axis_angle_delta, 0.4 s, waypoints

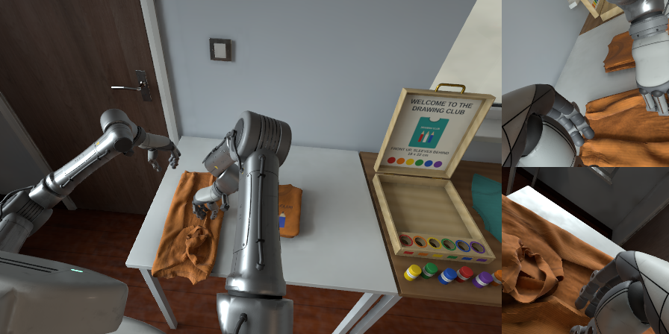R 608 -17 22, 0 -7 -100, 10 99 -7, 19, tips 16 33 134, 25 69 135, 6 68 135, -11 67 132. L 696 146 164, 0 0 -100, -60 80 0, 32, tips 15 -26 134, 25 -75 136, 6 -75 135, -11 -75 132. Base. Camera 25 -223 863, 71 7 -70, 13 -99 4

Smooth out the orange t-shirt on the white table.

right position: 0.1 0.8 0.0; gripper: 0.6; thumb: 0.1 0.8 0.0; index: 0.0 -0.6 0.0; middle: 0.0 -0.9 0.0; ring: 0.0 -1.0 0.0
left position: 0.0 0.0 0.0; rotation: 0.99 -0.13 0.03 0.1; gripper: 3.2; thumb: 0.0 0.1 0.0; index: 0.0 0.0 0.0; middle: 0.0 0.0 0.0; ring: 0.0 0.1 0.0
base: 0.0 0.0 0.0
